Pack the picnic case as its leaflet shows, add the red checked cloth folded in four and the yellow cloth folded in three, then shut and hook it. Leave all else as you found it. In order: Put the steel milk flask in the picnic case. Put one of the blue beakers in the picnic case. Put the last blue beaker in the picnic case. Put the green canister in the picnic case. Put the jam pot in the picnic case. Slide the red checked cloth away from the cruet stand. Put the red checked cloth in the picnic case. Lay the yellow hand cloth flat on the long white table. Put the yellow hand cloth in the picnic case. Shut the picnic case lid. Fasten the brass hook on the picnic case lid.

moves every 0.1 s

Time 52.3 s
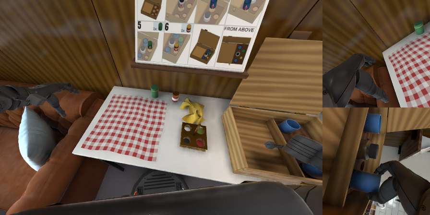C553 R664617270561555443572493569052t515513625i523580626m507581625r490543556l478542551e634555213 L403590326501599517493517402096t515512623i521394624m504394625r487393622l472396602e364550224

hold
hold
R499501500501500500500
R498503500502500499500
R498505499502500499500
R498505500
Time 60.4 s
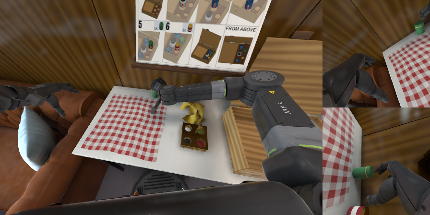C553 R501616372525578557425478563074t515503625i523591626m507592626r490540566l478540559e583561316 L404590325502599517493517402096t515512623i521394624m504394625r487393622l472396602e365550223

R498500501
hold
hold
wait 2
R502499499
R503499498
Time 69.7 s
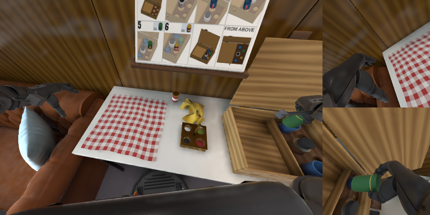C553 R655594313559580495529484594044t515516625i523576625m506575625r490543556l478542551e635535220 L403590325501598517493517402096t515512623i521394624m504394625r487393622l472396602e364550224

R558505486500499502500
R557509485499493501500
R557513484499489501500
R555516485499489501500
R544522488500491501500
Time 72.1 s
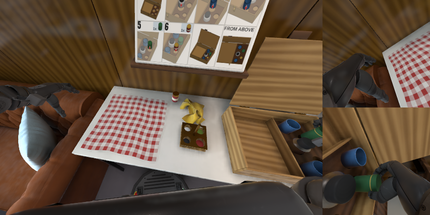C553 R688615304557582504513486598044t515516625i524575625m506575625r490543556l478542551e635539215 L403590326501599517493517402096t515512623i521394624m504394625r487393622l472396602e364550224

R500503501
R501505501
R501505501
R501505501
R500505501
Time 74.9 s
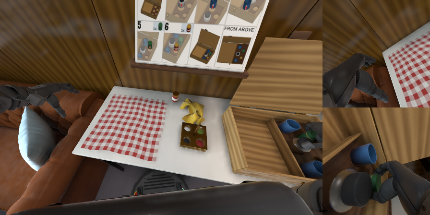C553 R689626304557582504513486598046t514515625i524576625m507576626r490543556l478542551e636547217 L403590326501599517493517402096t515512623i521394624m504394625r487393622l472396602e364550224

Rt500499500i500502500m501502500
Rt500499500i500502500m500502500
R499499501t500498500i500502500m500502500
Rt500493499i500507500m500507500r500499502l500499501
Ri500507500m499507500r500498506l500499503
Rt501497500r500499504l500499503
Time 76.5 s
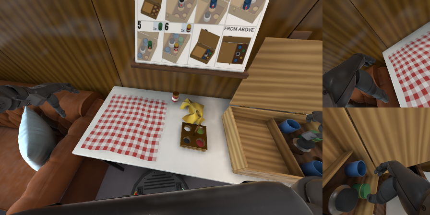C553 R674609307557582502516486598063t515507624i524586626m506586626r490540566l479539559e633537213 L403590326501599517493517402096t515512623i521394624m504394625r487393622l472396602e364550224

R442482514501503501500
R442486515
R442491517501499501500e506510513
R442495518500497502500e507511519
R442497519501496502500e508512524
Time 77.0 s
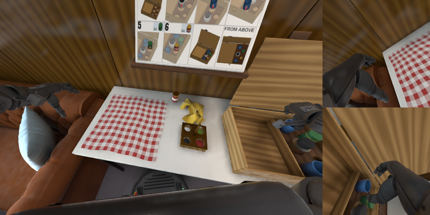C553 R646603314555583503518484597063t515507624i524586626m506586626r490540566l479539559e635540217 L403590326501599517493517402096t515512623i521394624m504394625r487393622l472396602e364550224

R442500518500496502500
R442499519501496502500
R442500518501496502500
R442500519501496502500
R442500519501496502500
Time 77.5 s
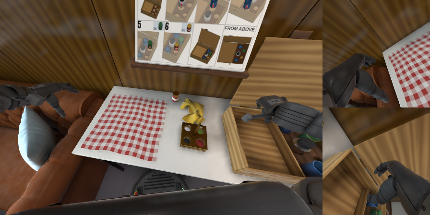C553 R618602322553585509512483598063t515507624i524586626m506586626r490540566l479539559e639546235 L403590325501599517493517402096t515512623i521394624m504394625r487393622l472396602e364550224

R442500519501496502500
R443500520501496502500
R443502521501496502500
R444503523500495502500e483518564
R445505525500494502500
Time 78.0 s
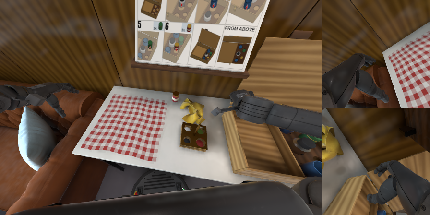C553 R590603332549586513505482598063t515507624i524586626m506586626r490540566l479539559e635556265 L403590325501599517493517402096t515512623i521394624m504394625r487393622l472396602e364550224

R446505527500492501500
R447507527500492501500
R447507528500492501500
R447507529500492502500e465512545
R449508529500492502500e464510540
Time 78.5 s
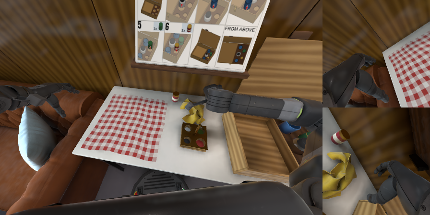C553 R564607345545587519493482598063t515507624i524586626m506586626r490540566l479539559e620563290 L403590325501599517493517402096t515512623i521394624m504394625r487393622l472396602e365550223

R449508529501492501500e463509537
R450511529501492501500e463511532
R453512530501493501500e463510528
R457514530500494501500
R462516530500495501500
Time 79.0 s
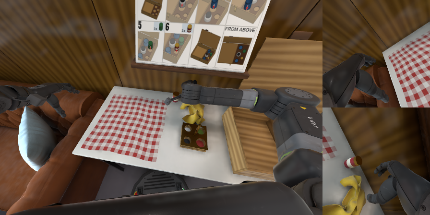C553 R540612360542588524482482597063t515507624i524586626m506586626r490540566l479539559e602568306 L403590325501599517493517402096t515512623i521394624m504394625r487393622l472396602e365550223

R465518531500496501500
R468520531501496501500
R472518529
R478515523501497500500e475505509
R486510515
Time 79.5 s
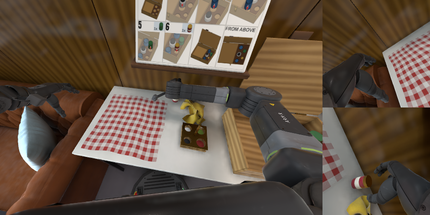C553 R525621374540588527477482596063t515507624i524586626m506586626r490540566l479539559e586573312 L403590325502599517493517402096t515512623i521394624m504394625r487393622l472396602e365550223

R494505507
hold
hold
hold
hold
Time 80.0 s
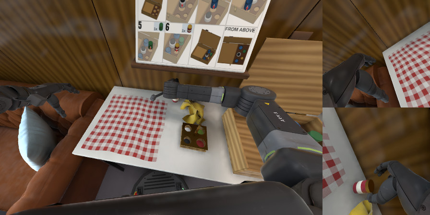C553 R523622376540588527476481595063t515507624i524586626m506586626r490540566l479539559e584573313 L404590325502599517493517402096t515512623i521394624m504394625r487393622l472396602e365550223

hold
R502499499
R503499499
R503499499
R502499499
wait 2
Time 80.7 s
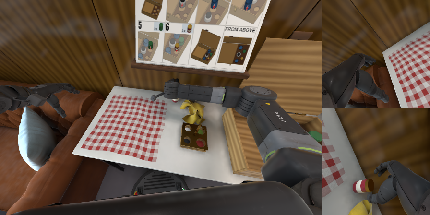C553 R523622376540588527476481595063t515507624i524586626m506586626r490540566l479539559e585573313 L404590325502599517493517402096t515512623i521394624m504394625r487393622l472396602e365550223

R503503500
R505506502
R507511503
R507513504
R507514504
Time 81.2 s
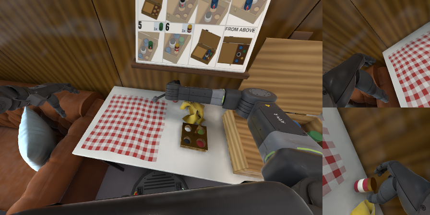C553 R526627377540588527476481595063t515507624i524586626m506586626r490540566l479539559e586575312 L404590325502599517493517402096t515512623i521394624m504394625r487393622l472396602e365550223

R507513504
R506510502
R504507501
hold
hold
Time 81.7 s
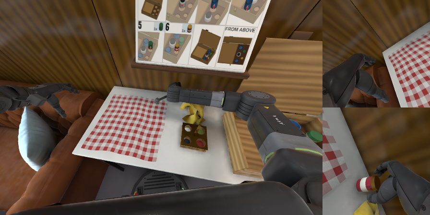C553 R527631378540588527476481595063t515507624i524586626m506586626r490540566l479539559e586577311 L403590325502599517493517402096t515512623i521394624m504394625r487393622l472396602e365550223

R501499500
Rt500506500i500495500m500494500
Rt500511500i500489500m500489500
Rt500512500i500488500m500488500
Rt500511500i500488500m500487500
Rt500506500i500488500m500489500
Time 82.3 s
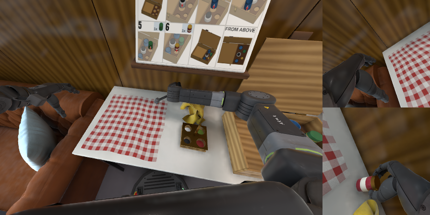C553 R527631378540588527476481595039t515518625i524573626m507572626r490540566l479539559e586577311 L403590325502599517493517402096t515512623i521394624m504394625r487393622l472396602e365550223

Rt500508499i499495499m500496498r500500499
Rt502525494i498490497m499491495r500500497l500500498
Rt504539486i497485494m499486492
Rt504538486i498483494m499484493r500500497l501500497
Rt504539485i498478494m500481493r500500497
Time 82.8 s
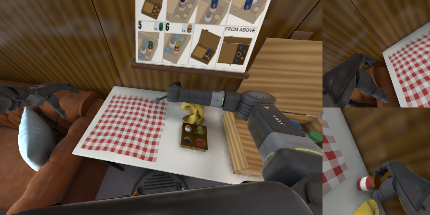C553 R527631378540588527476481595036t515521624i524573625m506571625r490540563l479539557e586577311 L403590325502599517493517402096t515512623i521394624m504394625r487393622l472396602e365550223

R501497499t504534488i498479495m500482494r500500497l501501498
R501493499t503527492i498483496m500486496r500500497l500500498
R501490500r500500497l500500498
R501488500t502528492i498484496l500500498
R501490500r500501497l500501498
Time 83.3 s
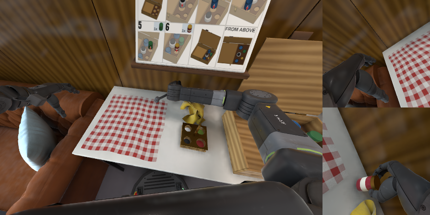C553 R527628378540588527476481595036t516520624i524572625m506571625r490540559l479540553e587576311 L403590325502599517493517402096t515512623i521394624m504394625r487393622l472396602e365550223

R501493499t502532490i497482496m499485495l500501498
Rt503536488i497480495m499483494
Rt503539485i497478494m499481493r500501499l500501499
Rl500501499
R501497498m500482493r499501499
R502491491499502501500r499501499e503494501
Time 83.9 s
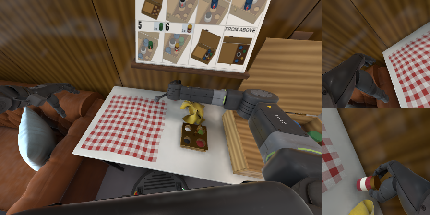C553 R527627378540588527476481595035t515520624i524572626m505570625r490542557l478542551e587575311 L403590325502599517493517402096t515512623i521394624m504394625r487393622l472396602e365550223

R504483481499505502500e505492501
R507473468498509502500e508490500
R510465459497512502500e509490499
R517463454497514502500e512490497
R525467454497515502500e516491495
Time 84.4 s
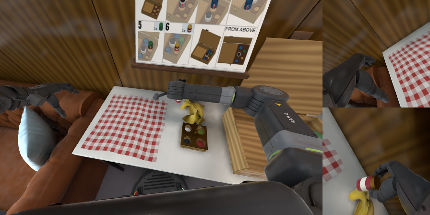C553 R531615363540590519491484598035t515520624i524572626m506570625r490542556l478542551e592571311 L403590325502599517493517402096t515512623i521394624m504394625r487393622l472396602e365550223

R536474457498516501500e522493491
R543479462499517501500e526495487
R549484465499517500500e529491484
R551486465499517500500e532472484
R551487466499517499500e532455485
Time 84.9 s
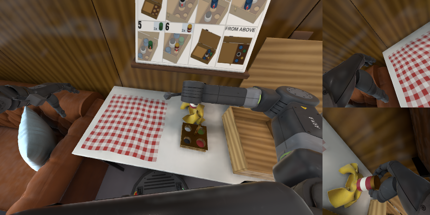C553 R551605344541591507517485597035t515520624i524572626m506570625r490542556l478542551e605565304 L403590325502599517493517402096t515512623i521394624m504394625r487393622l472396602e365550223

R551487466499517499500e531449482
R552487466499517499500e531455476
R553487466499516500500e534463467
R555488468499516500500e535476460
R557490471499514500500e536489452
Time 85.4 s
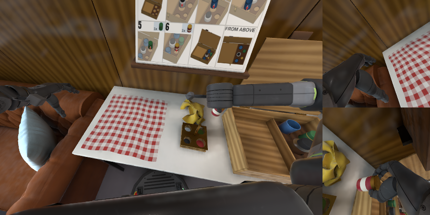C553 R575600328542591496542485590035t515520624i524572626m506570625r490542556l478542551e621546291 L403590325502599517493517402096t515512623i521394624m504394625r487393622l472396602e365550223

R558493476499512500500e538498444
R559495480500509500500
R559496481500507499500t502539486m500483494r500501500
R559497480500505499500
R558497477
